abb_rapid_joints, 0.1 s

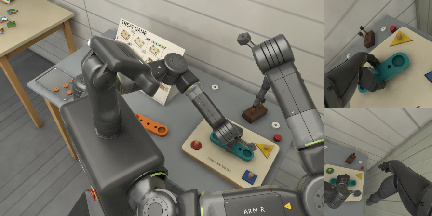R joints 115 34 -73 103 -99 101 -114, 456 -115 458, 0 0 -100, 100 0 0, 96, tips 15 -12 123, 21 106 124, 4 106 125, -13 107 122, -28 104 102. L joints 82 5 -108 86 46 -84 114, 489 -30 53, 0 0 -100, -93 -36 0, 48, tips 15 -14 124, 24 -77 125, 6 -77 125, -10 -42 56, -22 -42 51. Torso joints 326. Base. Camera -97 -394 1010, 35 55 -76, 85 -53 1
T_ROB_R: MoveAbsJ [115.0,34.3,-73.3,102.6,-98.8,101.0,-114.0], vmax, fine, tool0;
T_ROB_R: g_MoveTo 96.0;
T_ROB_R: Set_thumb [14.9,-12.0,123.1];
T_ROB_R: Set_index [21.1,105.6,124.2];
T_ROB_R: Set_middle [3.9,106.3,125.3];
T_ROB_R: Set_ring [-12.5,106.7,121.6];
T_ROB_R: Set_little [-28.1,104.4,102.2];
T_ROB_L: MoveAbsJ [82.1,4.6,-107.8,86.5,46.0,-83.9,113.5], vmax, fine, tool0;
T_ROB_L: g_MoveTo 48.4;
T_ROB_L: Set_thumb [14.8,-13.9,124.4];
T_ROB_L: Set_index [23.6,-77.3,125.5];
T_ROB_L: Set_middle [5.8,-77.2,125.5];
T_ROB_L: Set_ring [-9.9,-42.1,56.2];
T_ROB_L: Set_little [-21.8,-41.9,51.0];
Set_torso [326.2];
Set_base [0.0,0.0,0.0];

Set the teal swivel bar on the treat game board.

T_ROB_R: MoveAbsJ [115.0,34.2,-73.4,102.5,-98.8,101.0,-114.0], vmax, fine, tool0;
T_ROB_L: MoveAbsJ [81.9,4.4,-107.9,86.2,45.9,-83.9,113.5], vmax, fine, tool0;
T_ROB_L: g_MoveTo 34.4;
T_ROB_L: Set_thumb [14.8,-19.8,124.4];
T_ROB_L: Set_index [23.6,-74.3,125.5];
T_ROB_L: Set_middle [5.9,-74.1,125.5];
T_ROB_L: Set_ring [-10.0,-42.6,55.7];
T_ROB_L: Set_little [-21.3,-41.5,51.3];
Set_base [-0.2,0.1,0.0];
